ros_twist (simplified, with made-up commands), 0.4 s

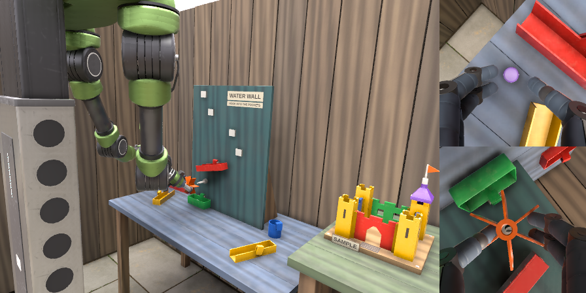R 556 185 145, 85 27 -46, 0 87 50, 33, tips 0 -24 144, 12 26 146, -12 26 147. L 640 507 56, 34 25 -91, 60 -80 0, 35, tips 0 27 145, 12 -26 147, -12 -26 147. Base. Camera -308 -829 588, 72 67 -18, 69 -72 4

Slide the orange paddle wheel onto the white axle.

right_twist: {linear: {x: 0.029, y: -0.011, z: 0.000}, angular: {x: 0.00, y: -0.17, z: -0.04}}
right_gripper: {position: 0.019}
right_thumb: {thumb_x: 0.000, thumb_y: 0.000, thumb_z: 0.000}
right_index: {index_x: 0.000, index_y: 0.000, index_z: 0.000}
right_middle: {middle_x: 0.000, middle_y: 0.000, middle_z: 0.000}
left_twist: {linear: {x: 0.000, y: 0.000, z: 0.000}, angular: {x: 0.00, y: 0.00, z: 0.00}}
left_gripper: {position: 0.036}
left_thumb: {thumb_x: 0.000, thumb_y: 0.000, thumb_z: 0.000}
left_index: {index_x: 0.000, index_y: 0.000, index_z: 0.000}
left_middle: {middle_x: 0.000, middle_y: 0.000, middle_z: 0.000}
cmd_vel: {linear: {x: 0.000, y: 0.000}, angular: {z: 0.000}}
